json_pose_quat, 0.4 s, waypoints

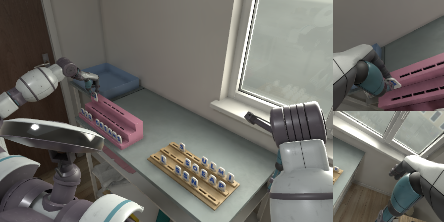R 379 -579 1248, 1 0 -100, 87 -50 1, 119, tips 21 -14 152, 30 130 154, 6 130 155. L 862 469 1012, 9 -2 -100, -98 14 -10, 0, tips 22 -48 153, 25 -68 155, 9 -55 79. Camera -183 -473 1738, 77 34 -53, 41 -91 1
{"right": {"position": [0.379, -0.579, 1.248], "rotation": [0.002, 0.865, 0.501, 0.004], "gripper": 0.119, "thumb": [0.021, -0.014, 0.152], "index": [0.030, 0.130, 0.154], "middle": [0.006, 0.130, 0.155]}, "left": {"position": [0.862, 0.469, 1.012], "rotation": [0.028, -0.653, 0.756, -0.040], "gripper": 0.000, "thumb": [0.022, -0.048, 0.153], "index": [0.025, -0.068, 0.155], "middle": [0.009, -0.055, 0.079]}}

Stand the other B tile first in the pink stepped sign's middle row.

{"right": {"position": [0.379, -0.579, 1.247]}, "left": {"position": [0.867, 0.505, 1.004], "rotation": [0.032, -0.656, 0.753, -0.040], "thumb": [0.024, -0.064, 0.147], "index": [0.027, -0.052, 0.148], "middle": [0.009, -0.056, 0.079]}}
